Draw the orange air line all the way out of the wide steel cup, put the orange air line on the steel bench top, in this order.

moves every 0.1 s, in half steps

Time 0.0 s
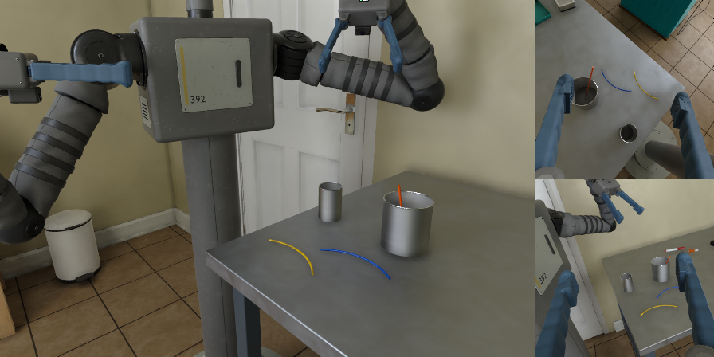C519 R444500392592506539539500408124e371568406 L541503423482573434403499525124e599521487

R500500500500500500460
R518508500500500500460
R545520497500500500460
R580534496500500503500
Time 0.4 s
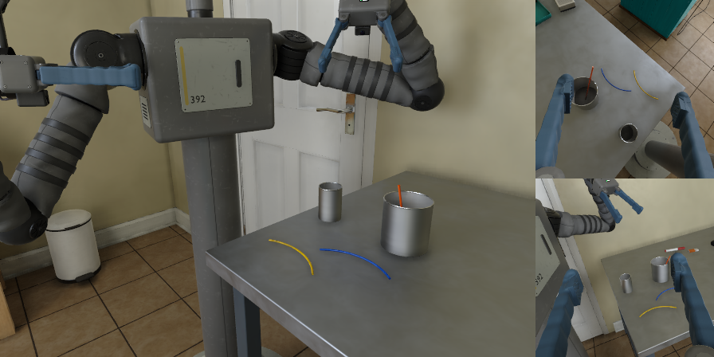C519 R448502392592506539539501408101e372569406 L541503423482573434403499525124e599521487

R605544494501502507460
R621550491502502511460e547510487
R628552490503504516469e552506477
R632552489503504519500e555500469
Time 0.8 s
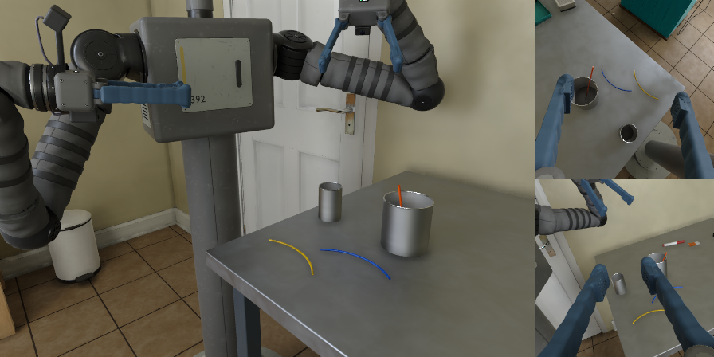C519 R467510390591512539539504408042e379571404 L541503423482573434403499525124e599521487

R632554489503504521500e557494462
R632554489503504524500e560488457
R631554487504506526500e566484454
R631552487506506527500e571480453
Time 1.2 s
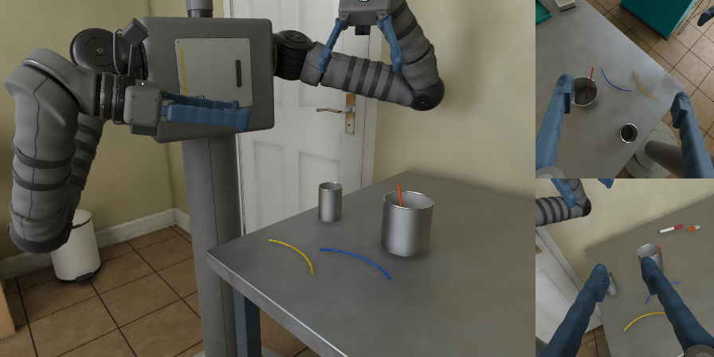C519 R489519388589523539537512408042e389569397 L541503423482573434403499525124e599521487

R631552487504506529500e578476452
R634554487504506529500e585472454
R634554487504506531500e590468454
R632556489505506533500e594462456
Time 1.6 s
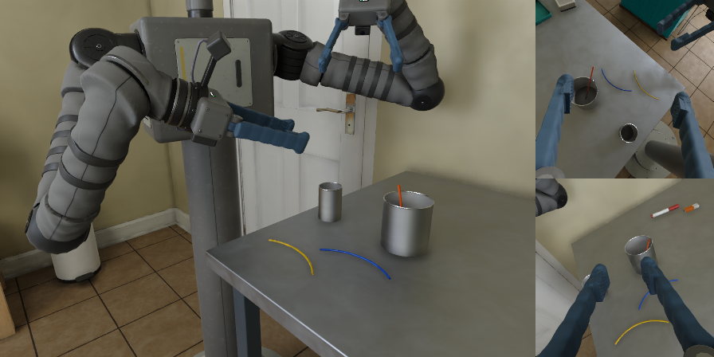C519 R511527386585536538532520408042e402565390 L541503423482573434403499525124e599521487

R631558490505506536500e600456459
R625558493505508536500e598456466
R615558496505508536500e595456474
R598556501504506529500
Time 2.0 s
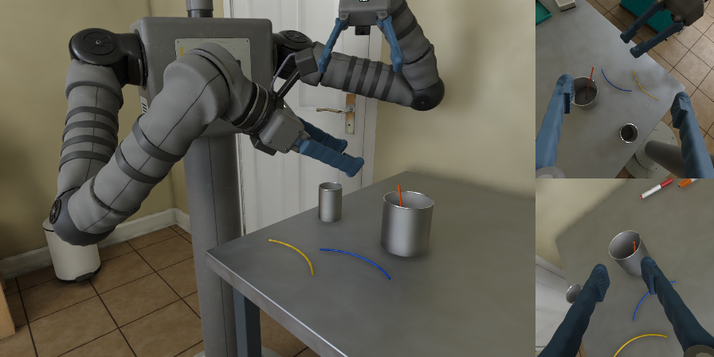C519 R531537386577551537525530408042e418558383 L541503423482573434403499525124e599521487

R580554506503504519500
R555542507501504510500
R531524505
hold
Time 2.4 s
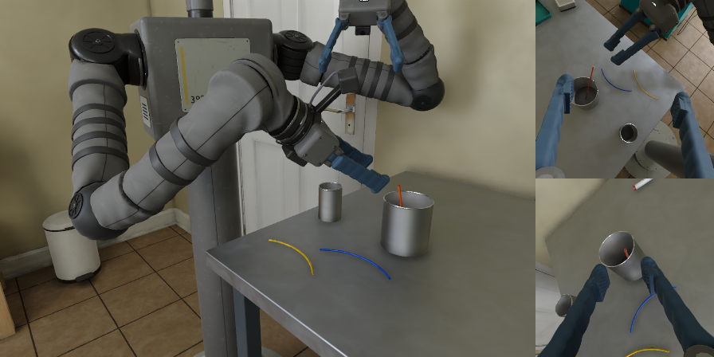C519 R540543386574556537522532408042e427555383 L541503423482573434403499525124e599521487

hold
hold
R504504502
R522518510
R543534521
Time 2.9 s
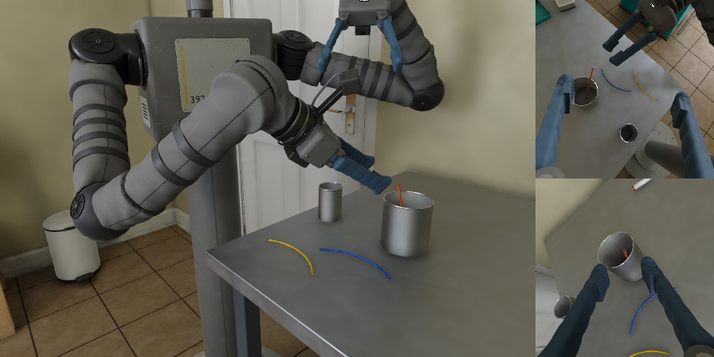C519 R541544387575556536521532408042e427556384 L541503423482573434403499525124e599521487

R562548530
R568554533e546518536
R559548530e542516535
R545538524500500500460e534512529
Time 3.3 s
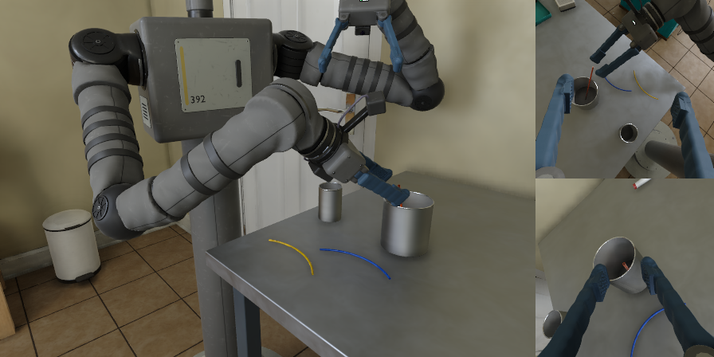C519 R552552392574556537522532408042e434558389 L541503423482573434403499525124e599521487

R529524514500500500460
R517512507500500500460
R508504503
R504502502499500499462
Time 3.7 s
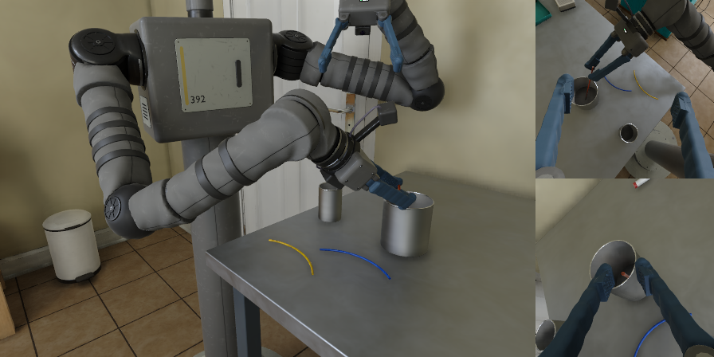C519 R555555394574556537522532408029e437559391 L541503423482573434403499525124e599521487

hold
R500500500
hold
hold
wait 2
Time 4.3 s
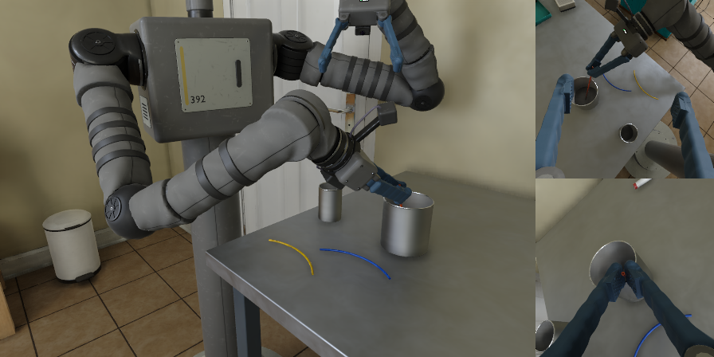C519 R556555394575556537522531408001e437559391 L541503423482573434403499525124e599521487

R500482500
R500460500
R499430499
R497408497
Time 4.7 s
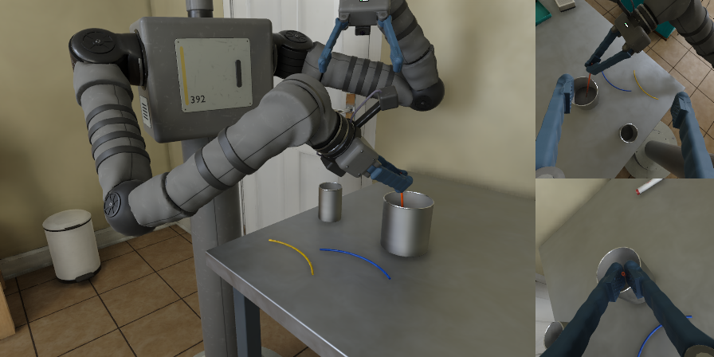C519 R556548394575556537522531408001e438557389 L541503423482573434403499525124e599521487

R496394496e527446465
R497392494e530442465
R497400497e529444469
R496414496e523448474
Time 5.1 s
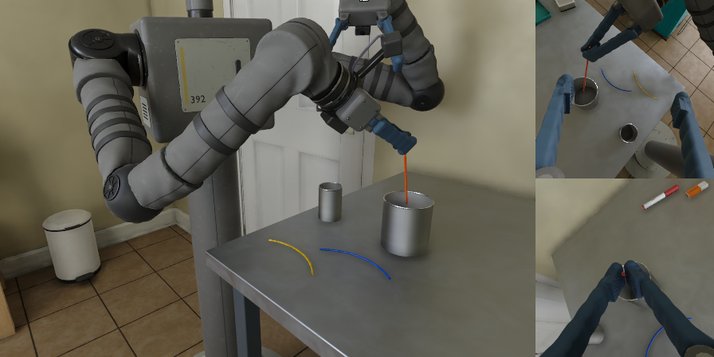C519 R555531393574556537522531408001e442548384 L541503423482573434403499525124e599521487

R497444497
R499470499
hold
hold
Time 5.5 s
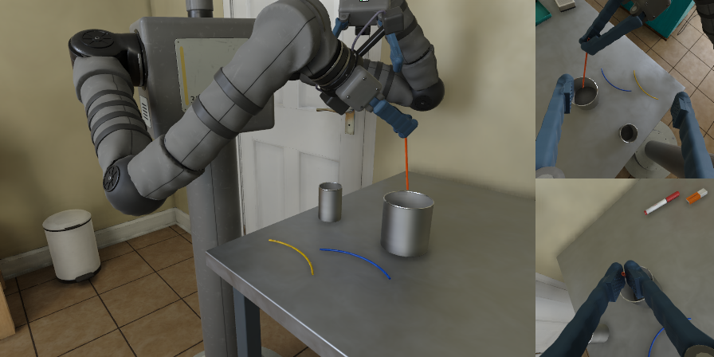C519 R555526392574556537522531408001e444544381 L541503423482573434403499525124e599521487

hold
hold
R498488486492494500500
R496478474483488499500
R493474466473480497500
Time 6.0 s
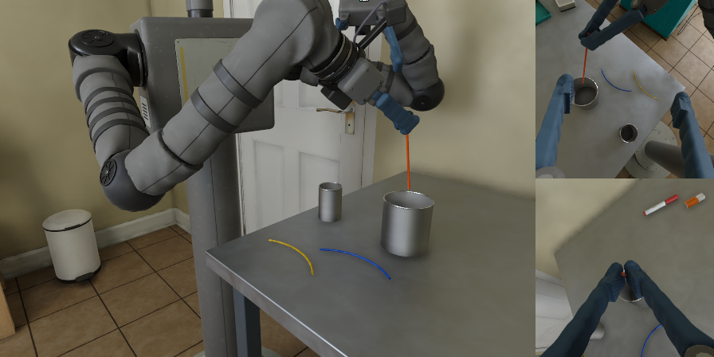C519 R554524391574557537525528407001e444541380 L541503423482573434403499525124e599521487

R493480468468476497500
R493484471462474497500
R494486473462472497500
R493490471459472496500
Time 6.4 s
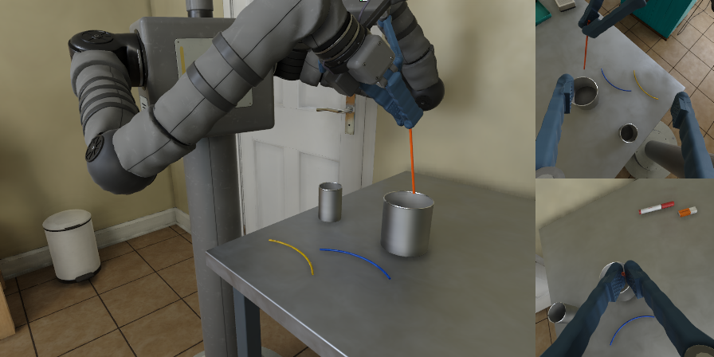C519 R553521385569563535540506409001e443532374 L541503423482573434403499525124e599521487

R494494473459470496500
R493496474459470496500
R493500474462472497500e497460484
R493502474462472497500e495466486
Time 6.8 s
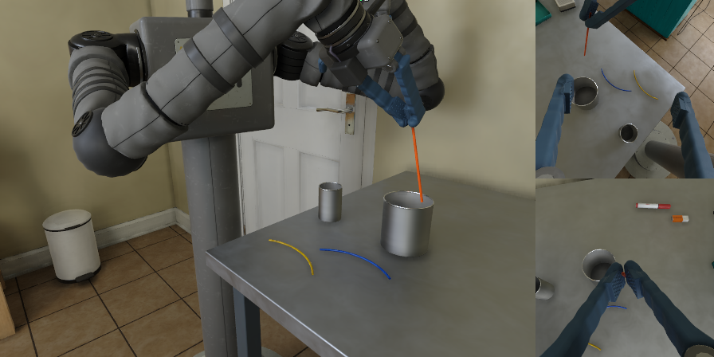C519 R552520381565570531555485418001e442523370 L541503423482573434403499525124e599521487

R494504473461472495500
R496506474459470496500
R494510473459472496500
R496512474459472496500
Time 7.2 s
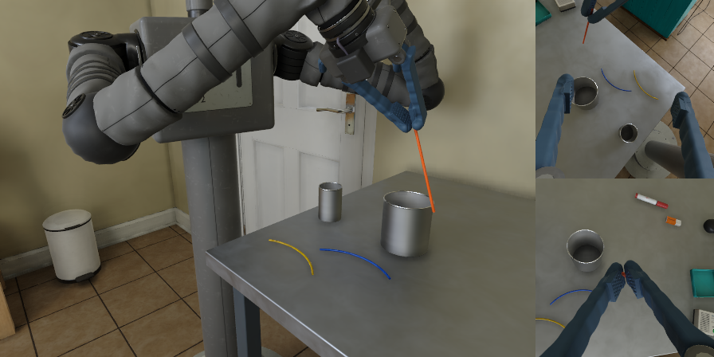C519 R551521377562574524567466434001e440518368 L541503423482573434403499525124e599521487

R494514476461472495500
R496516477461470495500
R494520476460470498500
R494522476460472498500
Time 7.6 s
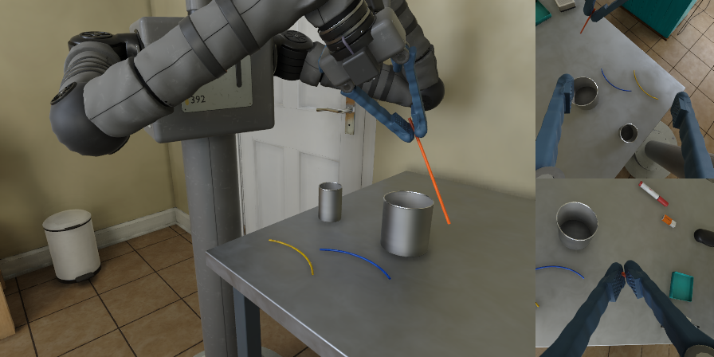C519 R551524373561577518574453452001e438514366 L541503423482573434403499525124e599521487

R496524477459472496500e488496495
R496528477461472495500
R496530477461470495500
R497532479461470495500
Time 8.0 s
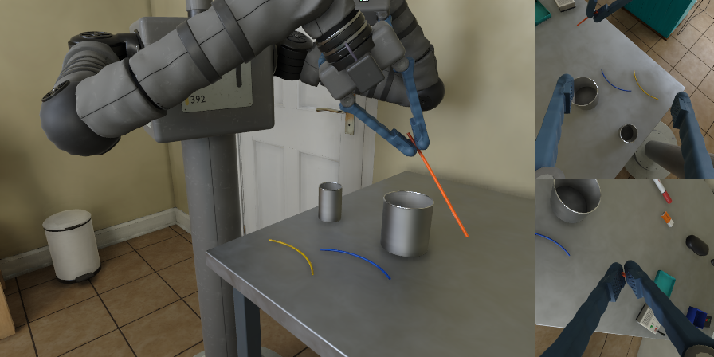C519 R550529369560579509579442481001e436514365 L541503423482573434403499525124e599521487

R497534481459470496500
R495536480459472496500
R495538480459472496500
R497542481462472497500
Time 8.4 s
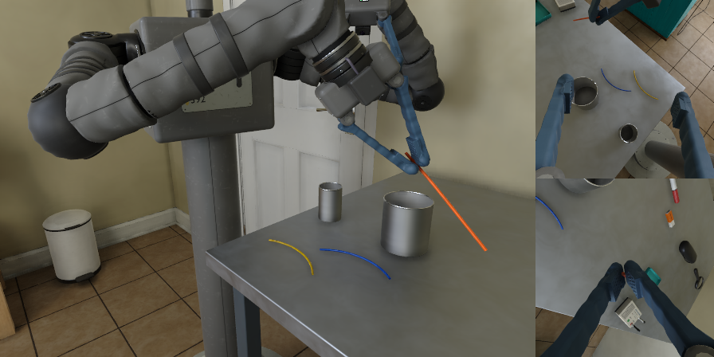C519 R549534366561579501579439505001e432515364 L541503423482573434403499525124e599521487

R498544483462472497500
R498546483461472495500
R497548484459470496500e476526500
R497550484459470496500
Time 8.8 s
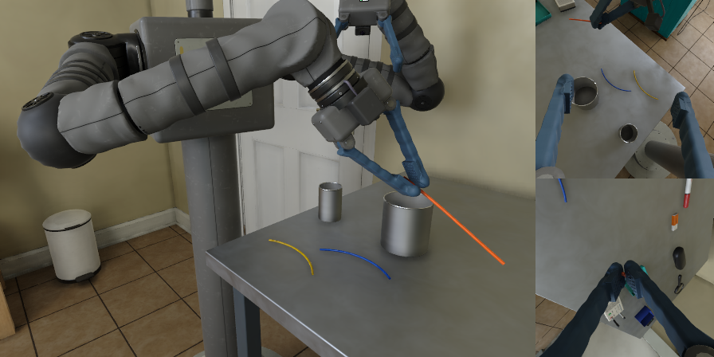C519 R549542363564577493574442534001e428518364 L541503423482573434403499525124e599521487

R498554486459470496500
R499554487461472495500
R498558489461472495500
R498560489461472495500
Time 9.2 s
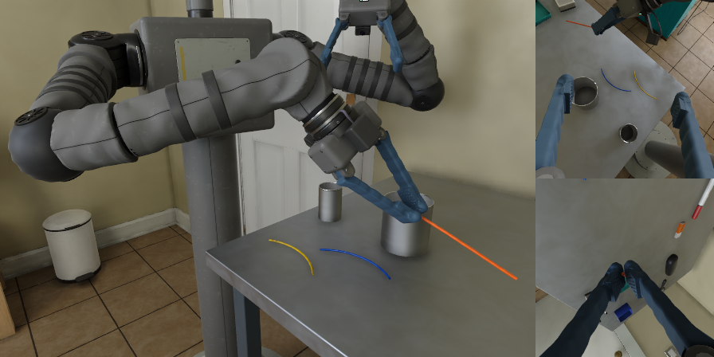C519 R549552360567573487565451558001e424522364 L541503423482573434403499525124e599521487

R498568489462472497500
R498586489465474497500
R498602489470478497500e476560519
R498610491480486499500
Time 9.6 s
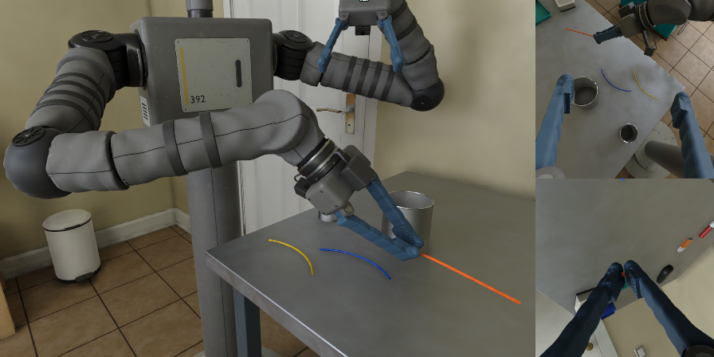C519 R548566358570569483554463575001e420529366 L541503423482573434403499525124e599521487

R497602494
R499584496
R500566500
R500546500
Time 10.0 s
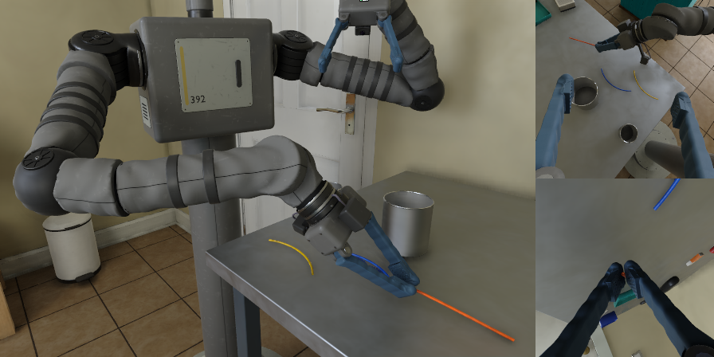C519 R548579358571568482553465577001e418537369 L541503423482573434403499525124e599521487

R499532501
R500518500
hold
hold
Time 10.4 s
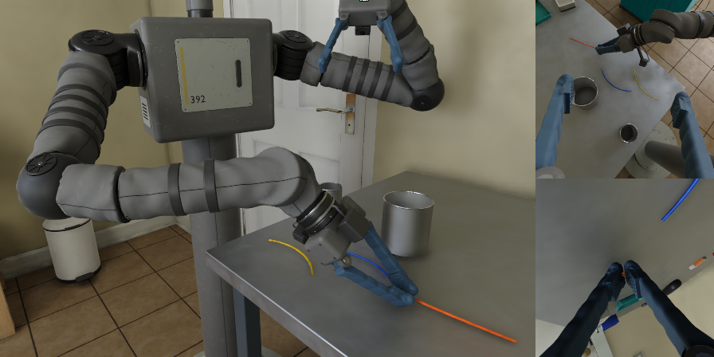C519 R548583358571568482553465577001e418539370 L541503423482573434403499525124e599521487

hold
hold
R500500500500500500513
hold
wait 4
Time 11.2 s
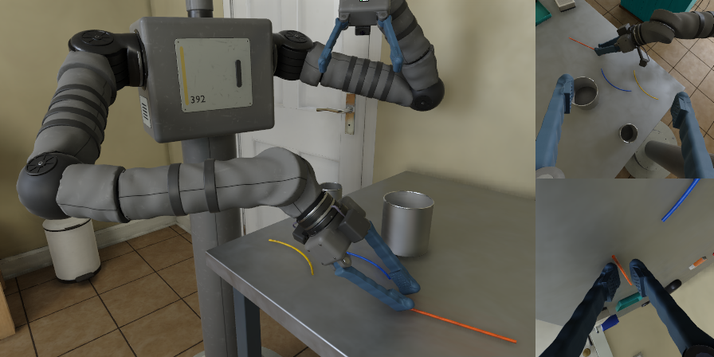C519 R548583358571568482553465577014e418539370 L541503423482573434403499525124e599521487

R493490501
R480470505
R468440507499500496540
R460414509498500489540e445484487
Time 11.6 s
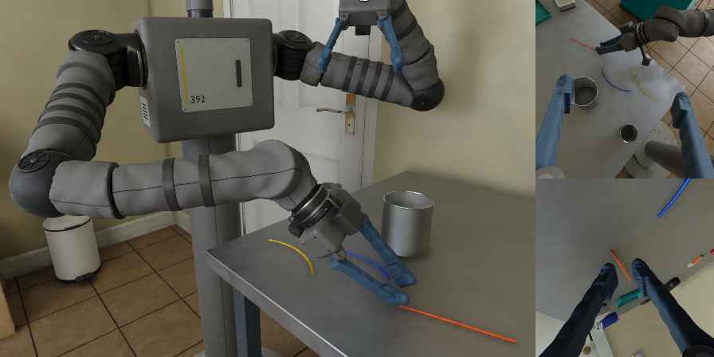C519 R546579358571568482553465577030e415537369 L541503423482573434403499525124e599521487

R461396511495500483540
R467388508495500480500
R476392506495498483500
R484404503498498489500
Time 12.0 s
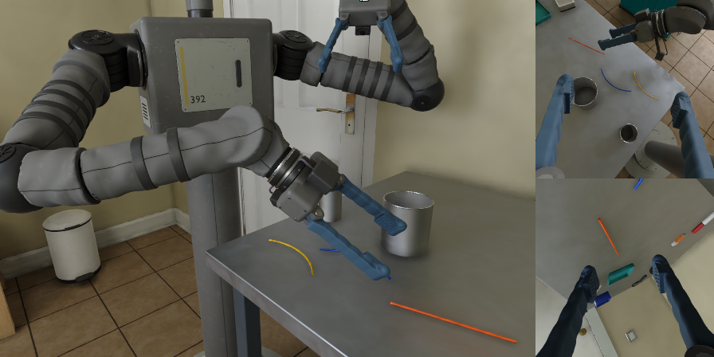C519 R540561360577560480550462578070e407534367 L541503423482573434403499525124e599522487

R491426502499498493500
R494458503
R499480501500500497500
hold
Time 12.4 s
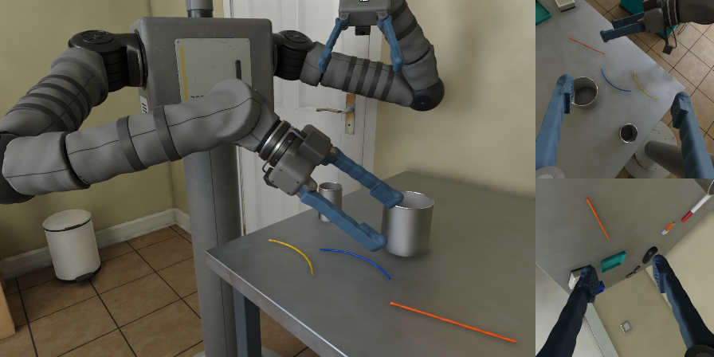C519 R539552360579558480548461579070e405530365 L541503423482573434403499525124e599521487

R500498500
hold
hold
hold
